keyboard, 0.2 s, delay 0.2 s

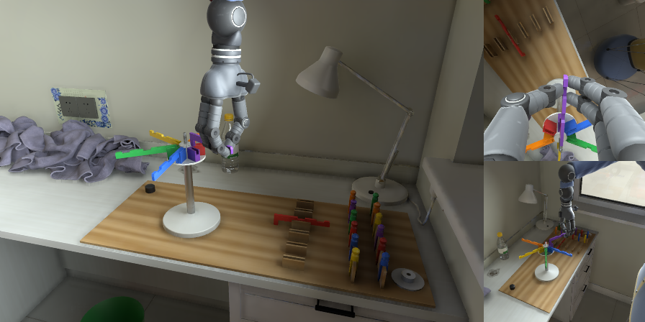R -42 280 701, -5 100 -4, -71 -6 -70, 0, tips 0 -11 175, 15 11 177, -15 11 178. Base. Camera 558, -1 41 91, 100 1 0

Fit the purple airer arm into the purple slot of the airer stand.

> a1 f7 x1
